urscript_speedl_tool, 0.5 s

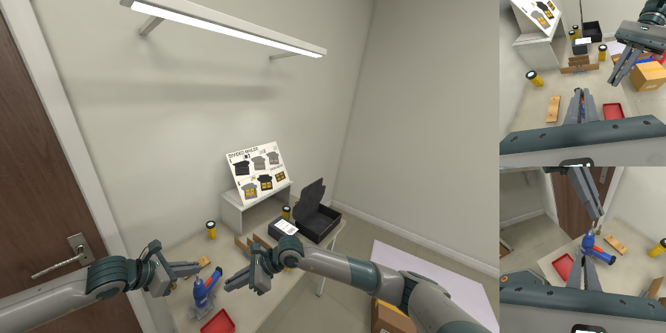R -70 601 381, -73 68 5, 7 0 100, 7. L -185 550 407, 54 63 56, 72 0 -70, 7. Base. Camera 1567, 0 39 92, 100 0 0

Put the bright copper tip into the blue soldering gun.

speedl(in_tool([0.000, 0.000, 0.000, 0.00, 0.00, 0.00]), a=5) # right
rq_move(255) # right
speedl(in_tool([-0.019, 0.000, 0.016, 0.00, 0.00, 0.00]), a=5) # left
rq_move(255) # left
set_base([0.000, 0.000, 0.000])
